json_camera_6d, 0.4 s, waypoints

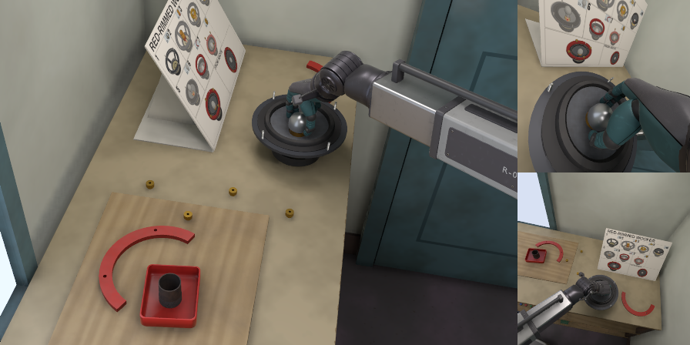R 92 -115 1515, -5 72 69, -42 -64 64, 56, tips 15 12 122, 24 83 123, 6 83 123, -8 31 78, -18 32 70. Base. Camera 1059, 7 -72 -70
{"arm": {"position": [0.092, -0.115, 1.515], "rotation": [-0.907, 0.258, -0.332, -0.418, -0.640, 0.644], "gripper": 0.056, "thumb": [0.015, 0.012, 0.122], "index": [0.024, 0.083, 0.123], "middle": [0.006, 0.083, 0.123], "ring": [-0.008, 0.031, 0.078], "little": [-0.018, 0.032, 0.070]}, "base": [0.000, 0.000, 0.000]}

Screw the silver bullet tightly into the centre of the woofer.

{"arm": {"position": [0.092, -0.117, 1.515], "rotation": [-0.265, 0.658, -0.705, -0.963, -0.222, 0.155], "gripper": 0.056, "thumb": [0.015, 0.011, 0.122], "index": [0.024, 0.083, 0.123], "middle": [0.006, 0.084, 0.123], "ring": [-0.008, 0.031, 0.078], "little": [-0.018, 0.032, 0.071]}, "base": [0.000, 0.000, 0.000]}
